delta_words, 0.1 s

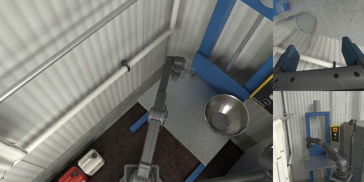R 225 1302 706, 9 97 20, -42 22 -88, 94. Camera 2316, -1 91 41, 100 1 0

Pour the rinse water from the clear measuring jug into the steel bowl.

R right 4 down 32 away 12 tipaway 1 ccw 4 tipright 1
